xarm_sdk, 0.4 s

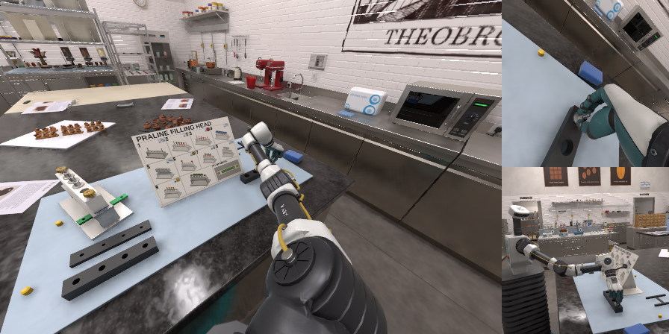R 347 -793 68, 0 0 -100, -35 -94 0, 8, tips 15 32 124, 24 54 125, 6 56 126, -10 40 61, -21 40 55. Base. Head -58 34. Camera 56 -83 563, 41 -70 -58, -85 -53 3
arm.set_servo_cartesian([347.1, -793.3, 67.6, -179.8, 0.1, -20.2])
arm.set_gripper_position(68)
arm.move_thumb(15.4, 32.5, 124.2)
arm.move_index(24.1, 54.0, 125.0)
arm.move_middle(6.2, 56.2, 125.7)
arm.move_ring(-10.0, 40.0, 60.9)
arm.move_little(-21.0, 40.0, 55.1)
base.move(0.0, 0.0, 0.0)
head.move(-58.2, 34.3)

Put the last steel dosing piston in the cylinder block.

arm.set_servo_cartesian([347.3, -793.3, 139.1, -179.8, 0.0, -20.2])
arm.set_gripper_position(0)
arm.move_thumb(15.4, 44.5, 120.2)
arm.move_index(22.8, 49.4, 123.3)
arm.move_middle(6.2, 49.2, 121.7)
arm.move_ring(-9.9, 40.8, 57.3)
arm.move_little(-21.4, 40.9, 51.9)
base.move(-0.1, -0.1, 0.0)
